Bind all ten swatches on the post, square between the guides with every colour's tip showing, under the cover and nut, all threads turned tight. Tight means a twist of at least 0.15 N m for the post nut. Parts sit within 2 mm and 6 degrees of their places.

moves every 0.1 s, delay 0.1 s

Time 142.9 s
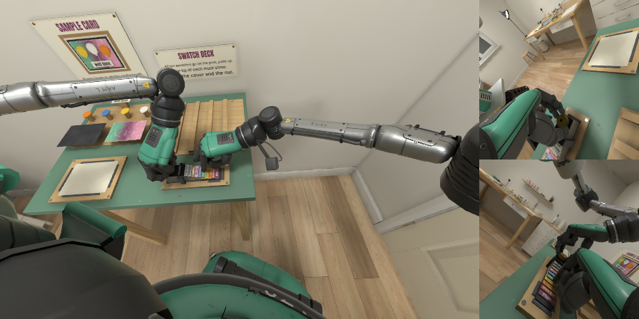C555 R469603314451586491415450484000t521544580i517548625m506544574r490540566l478539560e572545275 L444596312500600500541500591022t515472625i524435625m506435625r490457556l478458551e389532295 E523547

Ri501497499 L500500500500436499500
L500500500500436499500t500501500m500499500r500502502l500501502
Re500501500 L499500500500435499500r500501504l500501503e477501449
Ri500497499 L499500500500435499500
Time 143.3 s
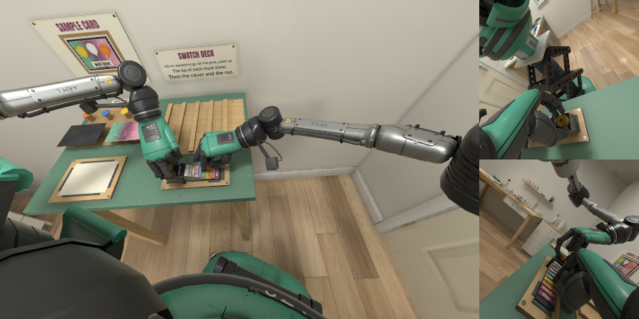C555 R469603314450586491415450484000t521544580i518548625m506544574r490540566l478539560e572545275 L444596313499600500455500589024t515473625i524434625m506433625r490458557l478459552e381531282 E523547

L500499500501436498500t500496500i500502500m500503500r500502508l501502507
L500500499500436499500t500495500i500504500m500505500r500502507e488499435
L500500499500440499500l501501505
L501499500501460499500t500497499i499500500m500501499e498500457
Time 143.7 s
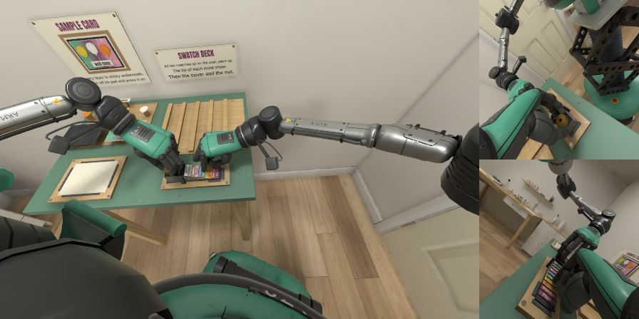C555 R469603314451586491415450484000t521544580i517548624m506544574r490540566l478539560e572545276 L444596312500600499401500511020t515471625i524436625m506436626r490460566l479461559e374531253 E523547

L500500500501487499500t501492497i499501499m500502498r500499498l500499499
L500500501501521500500t501490497i499502499m500504498r500500497l501500497
L500500501500547500500t501494498i500501499m500502499l501500497
L501499501500561501500i500502500r500500497l501500497
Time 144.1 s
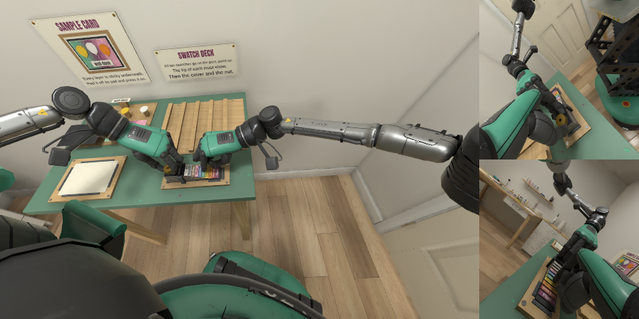C555 R469603314451586491415450484000t521544580i517548624m506544574r490540566l478539560e572545276 L444596312500600500404500527018t516469624i523436625m506436625r490460563l479461557e374531257 E523547

L501499501500563501500t500493498m500503499r500500497
L501499501500563501500t500492498i499503499l500500498
Ri500498499 L501499500500563500500t499491498i499504499m500504499r500500497l500500498
L501499500500564501500t499490498l500500498
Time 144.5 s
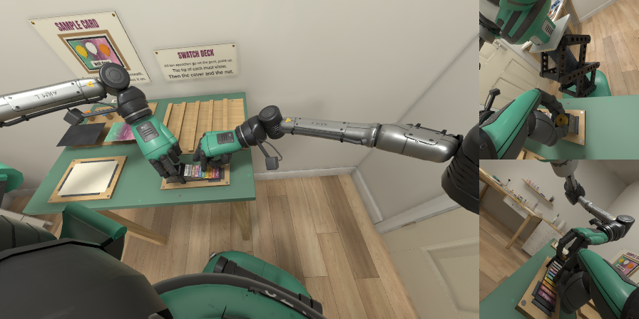C555 R469603314451586491415450484000t521544580i517548624m506544574r490540566l478539560e572545275 L444596312500600500449500586018t516469624i523436625m506436625r490460561l479461555e378531275 E523547

L501499500500564501500i500504499r500499497l500499498
L500499500500563502500i500505499m500504498l500499498e522498536
L500499499500563501500t499490497
L500499499500563501500i499504499r499499499l500499499
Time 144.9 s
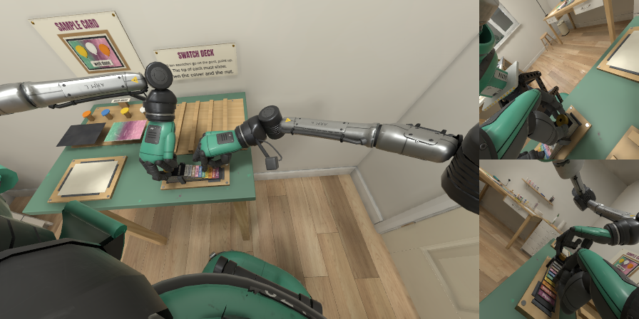C555 R468603314451586491415450484000t521544580i517546624m506544574r490540566l478539560e572545275 L444596312501600500534499594018t516469624i524437625m506436625r490459558l479460552e387532292 E523547

Ri500501500 L500499499500560501500t500492498i499503499m500503499r500499499
L500499499500542501500t500497499i500501500m500501500
L500499499500517501500t500501500i500499500m500499500r500501501l500501501
L499499500500482501500i500499500m500498500r500501501
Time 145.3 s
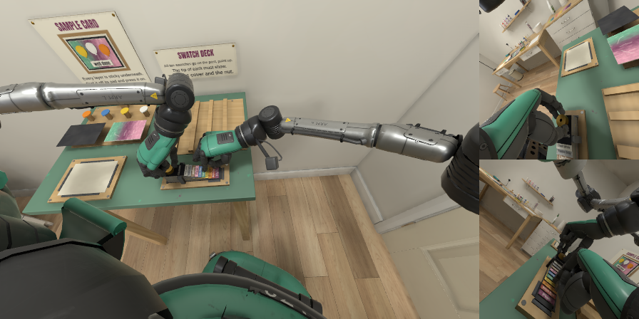C555 R468603314451586491415450484000t521544580i518546624m506544574r490540566l478539560e572545275 L444596312501600500587500550019t517470625i524436625m506436625r490458557l478459552e391531298 E523547

Ri500502500 L499500501501454500500t499501500i500498500m500497500
L499500501500439500500t500502500i500497500m500497500
Ri499503500 L500500500500436499500i500498500m500499500
Ri499503501 L500500500500436499500
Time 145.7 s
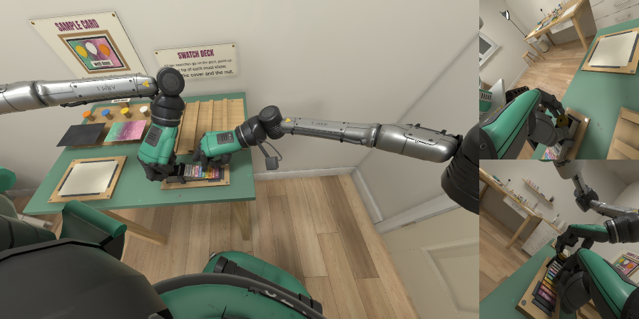C555 R468603314451586491415450484000t521544580i518546624m506544574r490540566l478539560e572545275 L444596312500600500541500591024t516472625i524434625m506433625r490459558l478460552e389532295 E523547

Ri499504501 L499500500500436499500t500501500r500500503l501500502
Ri499504501 L499500500500435499500t499501500m500499500r500500504l500500502
Re499500500 L499500500500435499500l501501505e477500449
Ri499505501 L499500500500436499500i500499500r500500502l500501504
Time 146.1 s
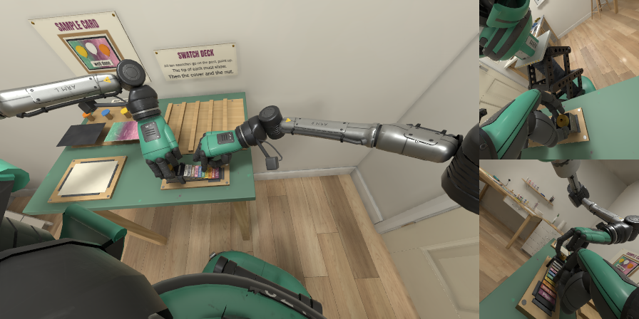C555 R469603314451586491415450484000t521544580i517548625m506544574r490540566l478539560e572545275 L444596312499600500445500584026t515474625i524433625m506433625r490460561l478460555e379531277 E523547

L500500500501436499500t500496499i500502500m501502500r500500505l500501505
L500501499500435499500t500494499i500504500m501504500l500500503e488501434
Ri499506501 L500500499500439499500t500495500
L500499500501460498500t500501500i500501500m500501500
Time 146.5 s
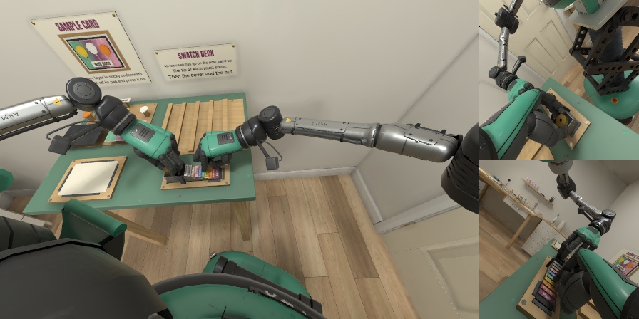C555 R469603314451586491415450484000t521544580i517548625m506544574r490540566l478539560e572545276 L444596312499600499401500511021t514471624i524436625m507435625r490460566l478461560e374531253 E523547

Ri499506501 L500500500501488499500t501496499r500500499l500500499
Ri499506501 L500501501501521500500t501492498i499503499m499503499r500500497l501500497
Ri499506501 L500501501500547501500t501489497i499504499m499504498e503505548
Ri499507501 L501500501500560500500r500500497l501499497
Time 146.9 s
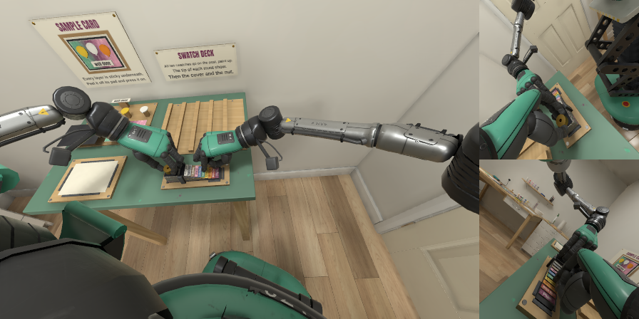C555 R469603315451587491415450484000t521544580i517549625m506544574r490540566l478539560e572545276 L444596313500600500401500517019t516470624i523436625m506436625r490460564l479461558e373531252 E523547

L501499501500563500500t500490498i500505499m500504499r500500497l501500497
L501499501500564500500t499490498
L501499500500564501500r500500497l500500498
Ri498508501 L501499500500564501500t498490497r499500497l500500498
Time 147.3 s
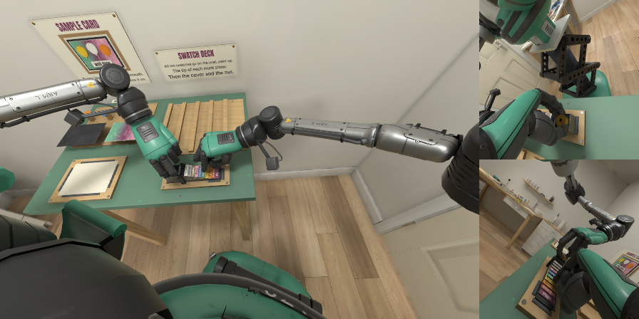C555 R469603314451587491415450484000t521544580i517549625m506544574r490540566l478539560e572545275 L444596312500600500459500591018t517470624i524437625m506436625r491460561l479461555e380531280 E523547

L501499500500564501500l500500498
L501500500500564501500r500499497l500499498
L501499500500563501500e520498529
L501499499500563501500
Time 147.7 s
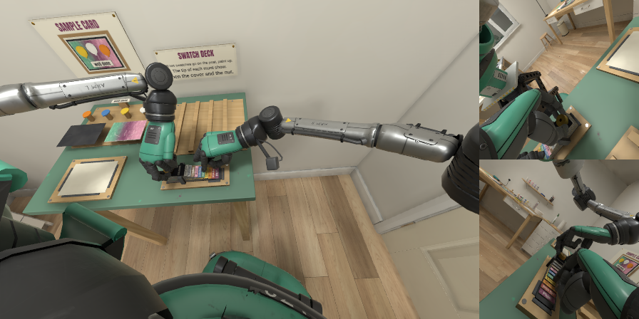C555 R469603314451587491415450484000t521544580i517549625m506544574r490540566l478539560e572545275 L444596312501600500535500594018t516469624i524437625m506436625r490459558l479460552e387532292 E523547

Ri498508501 L500499499500560501500
L500499499500539501500t497491497m500505498r499499499l500499499
L500499499500517501500
hold
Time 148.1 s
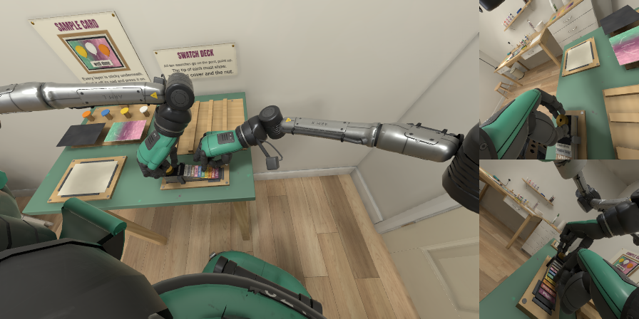C555 R469603314451587491415450484000t521544580i517550625m506544574r490540566l478539560e572544275 L444596312500600500585500553018t516469624i524437625m506436625r490458556l479459551e391531298 E523547

hold
hold
hold
hold
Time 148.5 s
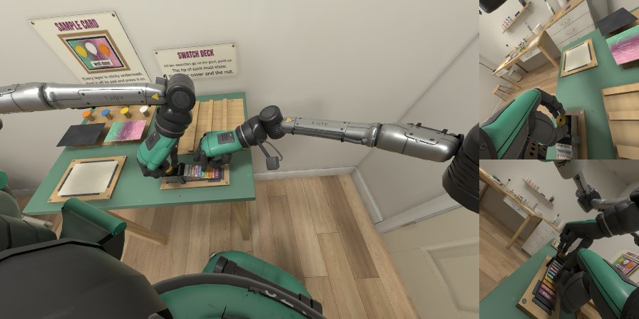C555 R469603314451587491415450484000t521544580i517550625m506544574r490540566l478539560e572544275 L444596312500600500586500551018t516470624i524437625m506436625r490458556l478459551e392531298 E523547

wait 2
Ri498508502
hold
Ri499507501
hold
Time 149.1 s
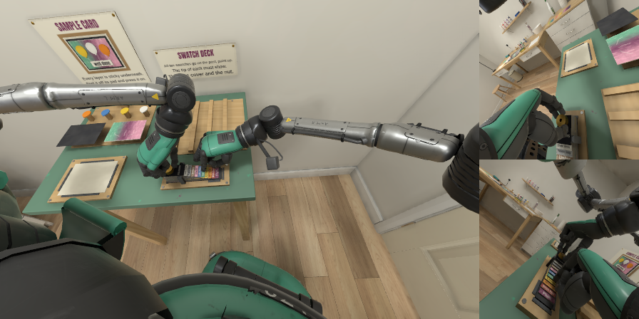C555 R469603314451587491415450484000t521544580i517551625m506544574r490540566l478539560e572544275 L444596312500600500586500551018t516470624i524437625m506436625r490458556l478459551e392531298 E523547

hold
Ri499506501
hold
hold
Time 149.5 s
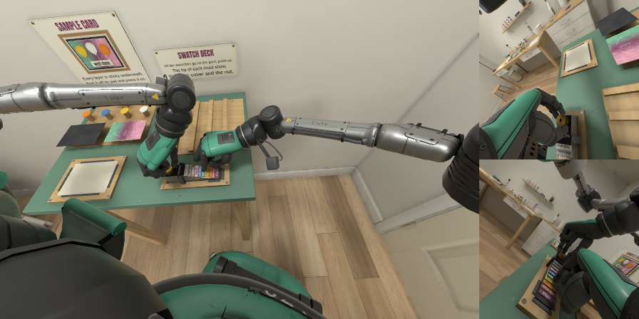C555 R469603314451587491415450484000t521544580i517550625m506544574r490540566l478539560e572544275 L444596312500600500586500551018t516470624i524437625m506436625r490458556l478459551e392531298 E523547

hold
Ri499507501
Lt496490497m500504498r500499500
hold
hold
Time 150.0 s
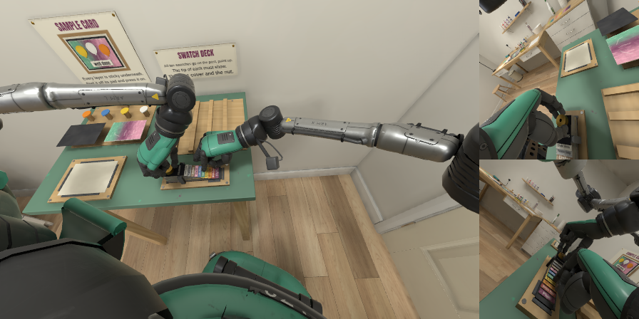C555 R469603314451587491415450484000t521544580i517549625m506544574r490540566l478539560e572544275 L444596312500600500586500551018t515470624i524437625m506436625r490458556l478459551e392531298 E523547

hold
Ri499508501
hold
hold
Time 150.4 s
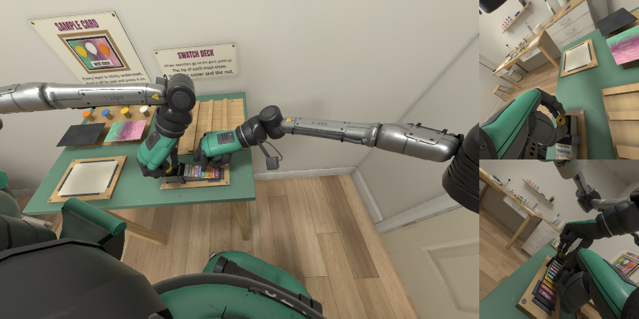C555 R469603314451587491415450484000t521544580i517550625m506544574r490540566l478539560e572544275 L444596312500600500586500551018t514469624i524437625m506436625r490457556l478459551e392531298 E523547

Lt499491498
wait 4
L500499499500503500500t499493498i499503499m500503499
R498503499 L500499499500501500500t500498500i500501500m500501500
Ri498508501 L500499499500480499500t500501500i500499500m500499500
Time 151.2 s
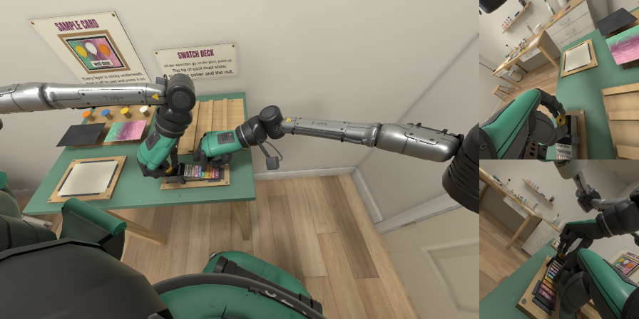C555 R469603314451587491415450484000t521544580i517550625m506544574r490540566l478539560e572544275 L444596312500600500586500550018t514470624i524437625m506436625r490457556l478459551e392531298 E523547

L499499499500454499500t499501500i500499500m500498500
L499500500500439499500t499502500i500498500m500498500
L499500501500437500500t500502500i500498500m500498500
R499503499 L499500501500437499500m500499500
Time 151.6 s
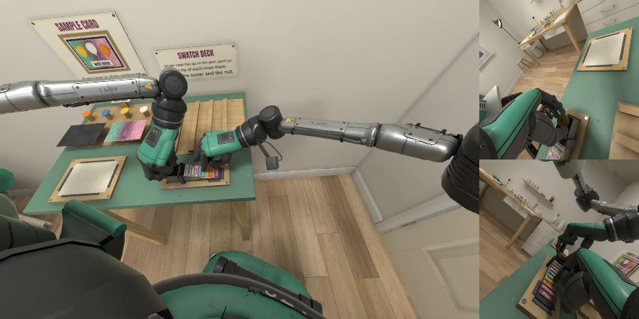C555 R469603315451587491415450484000t521544580i517549625m506544574r490540566l478539560e571545276 L444596312500600500551500586022t514472624i524435625m506434625r490457556l478459551e389532295 E523547

L499500500500436499500t501502500i500498500r500501502l500501501
L499500500500436499500l500500503
Ri498508501e499501500 L499500500500436499500r500502506l500501503e477500449
R498503499 L499501499500436499500r500500504l501501506
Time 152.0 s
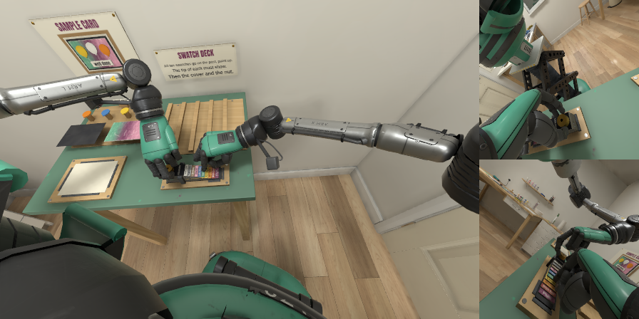C555 R469603315451587491415450484000t521544580i517550625m506544574r490540566l478539560e572545275 L444596313499600500455500589026t515474624i524433626m506433625r490458558l478459553e379531277 E523547

L499501499501436499500t500496500i499504500m500502500r500501507l501502506
L499500499501436499500t500494500i499506500m500504500e488501433
L499499499501440499500m500504500
L500500499500461499500t500498499i500501499m501500500
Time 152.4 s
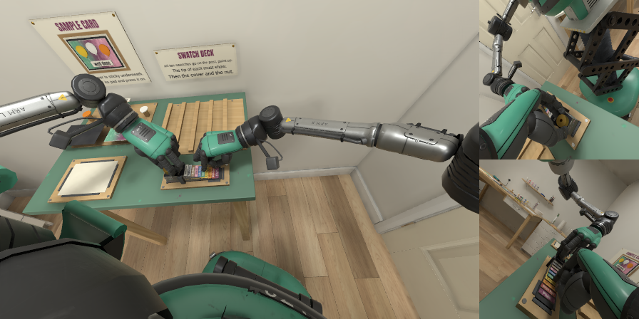C555 R469603315451587491415450484000t521544580i517550625m506544574r490540566l478539560e572544276 L444596312499600500405499531021t515471625i524435626m506435625r490460565l479461559e374531258 E523547

L500500500500488499500t502494498i500502499m500501499r500500499l500500499
L500501501501522500500t503490497i499504498m500503498r500500497l501500497
L500500501501547500500t502492498i500503499e503505546
L500500501500561500500t501492498r500500497
